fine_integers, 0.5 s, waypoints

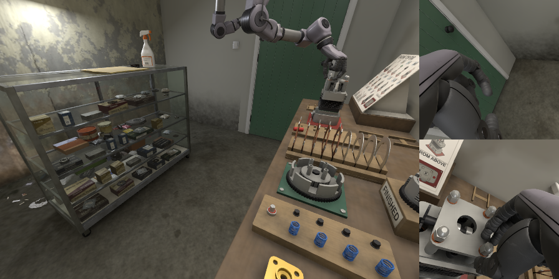R 355 -360 1031, -1 1 -100, 41 -91 -1, 25, tips 16 27 124, 22 67 125, 5 67 125, -11 40 66, -27 38 59. L 430 316 1196, 0 0 -100, -100 0 0, 13, tips 15 -27 109, 23 -66 110, 5 -43 74, -11 -40 66, -27 -37 59. Base. Camera -475 -995 1143, 30 84 -46, 94 -33 1
35491,-36026,103141,-30653,-6554,115,2498,1553,2667,12388,2223,6680,12538,500,6651,12522,-1131,4007,6596,-2705,3763,5915,43047,31553,119640,22221,-22154,-16,1298,1533,-2678,10862,2265,-6638,10969,500,-4314,7384,-1130,-3995,6575,-2702,-3749,5926,0,0,0

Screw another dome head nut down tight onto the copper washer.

35385,-35965,103162,-22844,-21523,-10,2491,1561,2665,12389,2183,6690,12535,500,6628,12477,-1152,4019,6559,-2736,3769,5887,43051,31527,119638,22230,-22157,-11,1321,1550,-2720,10805,2287,-6641,10965,500,-4330,7356,-1154,-4009,6544,-2714,-3776,5895,7,5,3
